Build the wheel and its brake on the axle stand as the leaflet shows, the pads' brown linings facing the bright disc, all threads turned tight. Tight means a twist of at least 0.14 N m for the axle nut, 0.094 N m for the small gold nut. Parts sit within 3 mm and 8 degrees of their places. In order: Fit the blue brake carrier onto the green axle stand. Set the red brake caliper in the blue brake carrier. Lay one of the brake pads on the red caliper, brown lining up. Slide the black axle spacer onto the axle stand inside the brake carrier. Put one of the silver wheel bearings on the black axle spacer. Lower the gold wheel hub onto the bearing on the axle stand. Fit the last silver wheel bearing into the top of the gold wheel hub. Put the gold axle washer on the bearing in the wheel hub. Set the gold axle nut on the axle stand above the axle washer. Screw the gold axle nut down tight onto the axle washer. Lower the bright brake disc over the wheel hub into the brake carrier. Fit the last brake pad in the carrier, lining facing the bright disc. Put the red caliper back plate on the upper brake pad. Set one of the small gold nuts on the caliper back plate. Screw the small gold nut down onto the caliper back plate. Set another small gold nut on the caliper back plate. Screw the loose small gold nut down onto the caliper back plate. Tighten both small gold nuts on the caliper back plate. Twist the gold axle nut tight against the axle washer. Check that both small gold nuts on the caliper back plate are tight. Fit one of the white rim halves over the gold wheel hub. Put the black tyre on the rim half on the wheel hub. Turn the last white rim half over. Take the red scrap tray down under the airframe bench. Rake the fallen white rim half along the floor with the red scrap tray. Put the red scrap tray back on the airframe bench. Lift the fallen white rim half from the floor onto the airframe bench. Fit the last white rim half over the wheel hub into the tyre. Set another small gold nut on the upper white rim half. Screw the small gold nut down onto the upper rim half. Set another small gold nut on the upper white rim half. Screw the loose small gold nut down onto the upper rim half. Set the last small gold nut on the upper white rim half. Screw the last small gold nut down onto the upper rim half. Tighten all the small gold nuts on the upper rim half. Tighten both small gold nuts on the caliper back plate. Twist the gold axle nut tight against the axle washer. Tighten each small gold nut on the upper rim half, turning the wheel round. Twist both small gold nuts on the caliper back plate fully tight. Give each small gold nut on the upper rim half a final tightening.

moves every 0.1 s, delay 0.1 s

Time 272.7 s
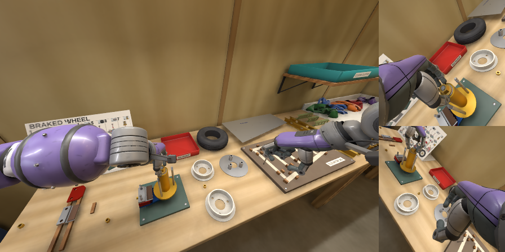C533 R569572314500600500431500572020t517523606i517571607m506543574r490540566e626532236 L476587325501600501498501400028t515474624i523431626m506432625r490460566e401542284 E501533

L500500500500504500500
L500500500500505500500t500496500i500506500m500505500
L500500500500508500500t500496500i500502500m500505500
L500500500500514500500i500501499m500505500
L499500499500530500500t500497500m500499500e482493482
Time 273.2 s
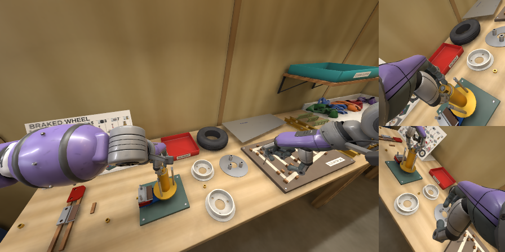C533 R569572314499600500431500572020t517523606i517571607m506543574r490540566e626532236 L477587325500600500490500401017t515469624i524437626m506438625r490460566e400542283 E501533

L499501499499546500500t500497499i500504499m500502499
L499501499499550500500t500492498i499507499m500504498r500499498e482487482
L499500500500549499500t501488496i499510498m500507497r500500497
L500500500500546499500i498510497r500500497
L500500500500545499500r500500497
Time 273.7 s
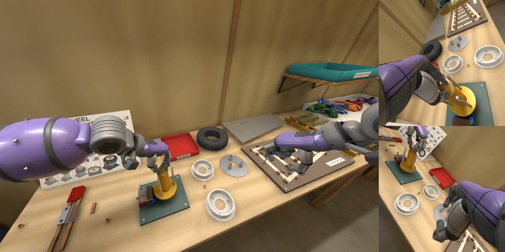C533 R569572314499600500431500572020t517523606i517571607m506543574r490540566e626532236 L476587325499600500426499433013t515466624i524437626m506439625r490459564e392537275 E501533

L500500499500546499500r500500497
L500500499500551500500r500500497
L500500499500554500500r500500497e527505527
L500500499499557500500
L500499499499557500500r500499497
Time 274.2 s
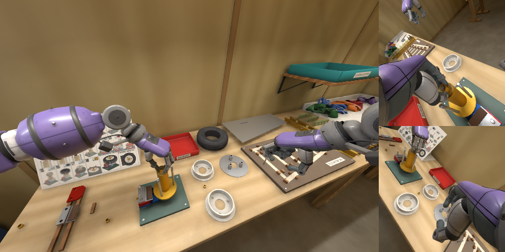C533 R569572314500600500431500572020t517523606i517571607m506543574r490540566e626532236 L476587326500600500401500512012t515466623i524438626m506440625r490460559e399539282 E501533

L500499499500556501500e543498531
L499499499501557501500e545492529
L499499499501557501500t503489497r500499499
L499499499500551501500e539490519
L499499499500532501500
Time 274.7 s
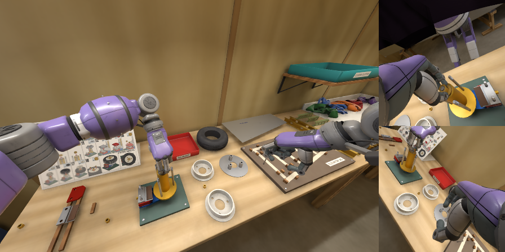C533 R569572314500600500431500572020t517523606i517571607m506543574r490540566e626532236 L477588326501600500458500591012t514466624i523439625m506440625r490458556e420539297 E501533

L498499500
L497499500500502501500
hold
hold
L498500500501498501500t502492497i500505498m500503499r500499500
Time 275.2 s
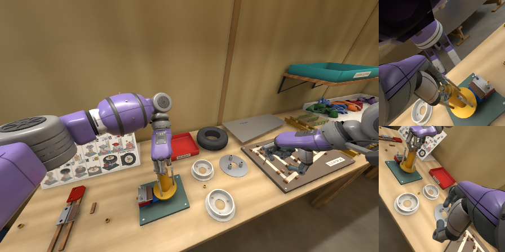C533 R569572314499600500431500572020t517523606i517571607m506543574r490540566e626532236 L477587326501600499485501599013t515467624i523439625m506441624r490458556e427537299 E501533

L498500500501496501500t500498500i500502500m500501500r500499500
L497500500500493501500t500501500i500499500m500499500r500501500
L497500500500487501500t500501500i499499500m500499500r500501500
L498501500500470501500t501502500i500498500m500498500e477500490
L498501500501453501500t501502500i500497500m500498500
